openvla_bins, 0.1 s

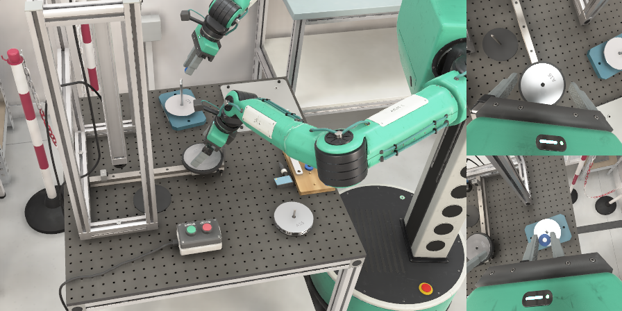R -132 -263 1742, -52 67 52, -22 -70 68, 25. L -86 -22 1617, -52 50 69, 25 -69 68, 110. Base. Camera 1231, 4 -70 -71

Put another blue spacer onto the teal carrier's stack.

123 131 129 128 129 129 40 128 128 128 128 128 128 255 128 128 128
